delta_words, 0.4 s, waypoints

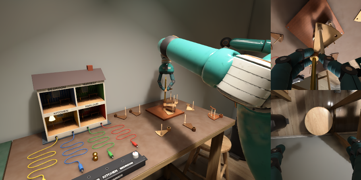R 620 225 1064, 0 100 0, -84 0 -54, 126, tips 0 -75 146, 12 74 147, -12 74 147. L 178 246 857, -5 94 -34, 99 0 -15, 8, tips 0 13 146, 12 -12 147, -12 -13 147. Base. Camera 1183, -1 29 96, 100 2 0

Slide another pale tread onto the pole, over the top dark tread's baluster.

R right 0 L down 11 tipnear 1 close 8t500494498i500503499m500507498
